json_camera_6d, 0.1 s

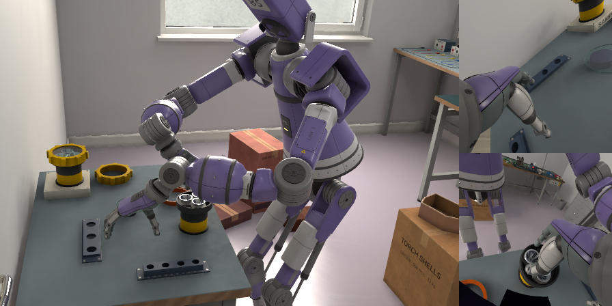R -92 103 1440, 5 80 60, 92 20 -33, 31, tips 15 15 124, 15 78 126, 6 43 74, -10 40 66. L -256 209 1316, -9 89 44, 99 6 9, 96, tips 15 15 121, 21 -108 123, 4 -109 124, -13 -109 120. Base. Camera 794, 6 -91 -40
{"right": {"position": [-0.092, 0.103, 1.440], "rotation": [0.383, -0.572, 0.725, 0.923, 0.195, -0.333], "gripper": 0.031, "thumb": [0.015, 0.015, 0.124], "index": [0.015, 0.078, 0.126], "middle": [0.006, 0.043, 0.074], "ring": [-0.010, 0.040, 0.066]}, "left": {"position": [-0.256, 0.209, 1.316], "rotation": [-0.052, -0.450, 0.892, 0.995, 0.057, 0.087], "gripper": 0.096, "thumb": [0.015, 0.015, 0.121], "index": [0.021, -0.108, 0.123], "middle": [0.004, -0.109, 0.124], "ring": [-0.013, -0.109, 0.120]}, "base": [0.000, 0.000, 0.000]}

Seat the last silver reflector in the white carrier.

{"right": {"position": [-0.091, 0.107, 1.441], "rotation": [0.391, -0.576, 0.718, 0.919, 0.204, -0.337], "gripper": 0.031, "thumb": [0.015, 0.014, 0.124], "index": [0.015, 0.079, 0.126], "middle": [0.006, 0.043, 0.075], "ring": [-0.010, 0.040, 0.066]}, "left": {"position": [-0.256, 0.209, 1.316], "rotation": [-0.052, -0.450, 0.892, 0.995, 0.057, 0.087], "gripper": 0.096, "thumb": [0.015, 0.015, 0.121], "index": [0.021, -0.108, 0.122], "middle": [0.004, -0.109, 0.123], "ring": [-0.013, -0.109, 0.120]}, "base": [0.000, 0.000, 0.000]}
